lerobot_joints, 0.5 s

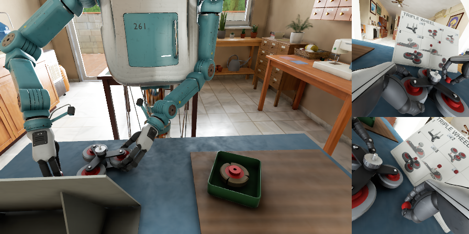R joints 23 52 -50 92 35 -36 27, 453 -311 26, 0 0 -100, 97 26 0, 14, tips 16 32 124, 23 63 125, 6 60 125. L joints 9 -2 -45 72 -8 -15 80, 405 -128 27, 9 -82 -57, -99 -12 1, 72, tips 15 -6 124, 24 -92 126, 6 -93 125. Torso joints 415. Base. Camera 904 -17 437, -87 12 -48, 14 99 -1
{"right_j1.pos": 22.9, "right_j2.pos": 52.5, "right_j3.pos": -49.7, "right_j4.pos": 91.7, "right_j5.pos": 35.1, "right_j6.pos": -35.7, "right_j7.pos": 26.6, "right_grip.pos": 14, "right_thumb_x.pos": 15.8, "right_thumb_y.pos": 32.4, "right_thumb_z.pos": 123.9, "right_index_x.pos": 23.5, "right_index_y.pos": 62.9, "right_index_z.pos": 124.9, "right_middle_x.pos": 5.8, "right_middle_y.pos": 59.6, "right_middle_z.pos": 124.9, "left_j1.pos": 9.1, "left_j2.pos": -1.8, "left_j3.pos": -44.9, "left_j4.pos": 71.8, "left_j5.pos": -8.3, "left_j6.pos": -15.1, "left_j7.pos": 80.3, "left_grip.pos": 75, "left_thumb_x.pos": 15.0, "left_thumb_y.pos": -5.9, "left_thumb_z.pos": 124.3, "left_index_x.pos": 23.7, "left_index_y.pos": -91.9, "left_index_z.pos": 125.5, "left_middle_x.pos": 6.4, "left_middle_y.pos": -93.2, "left_middle_z.pos": 125.1, "t1.pos": 414.7, "forward.pos": 0.0, "left.pos": 0.0, "turn_left.pos": 0.0}

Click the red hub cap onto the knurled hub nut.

{"right_j1.pos": 25.3, "right_j2.pos": 58.9, "right_j3.pos": -47.0, "right_j4.pos": 106.4, "right_j5.pos": 37.6, "right_j6.pos": -46.7, "right_j7.pos": 31.5, "right_grip.pos": 0, "right_thumb_x.pos": 16.4, "right_thumb_y.pos": 46.7, "right_thumb_z.pos": 118.8, "right_index_x.pos": 22.6, "right_index_y.pos": 56.1, "right_index_z.pos": 123.0, "right_middle_x.pos": 5.6, "right_middle_y.pos": 53.1, "right_middle_z.pos": 122.4, "left_j1.pos": 9.1, "left_j2.pos": -1.7, "left_j3.pos": -44.9, "left_j4.pos": 71.7, "left_j5.pos": -8.3, "left_j6.pos": -15.1, "left_j7.pos": 80.3, "left_grip.pos": 59, "left_thumb_x.pos": 17.2, "left_thumb_y.pos": -35.2, "left_thumb_z.pos": 120.5, "left_index_x.pos": 22.8, "left_index_y.pos": -76.7, "left_index_z.pos": 126.1, "left_middle_x.pos": 5.9, "left_middle_y.pos": -76.9, "left_middle_z.pos": 123.8, "t1.pos": 415.2, "forward.pos": 0.0, "left.pos": 0.0, "turn_left.pos": 0.0}
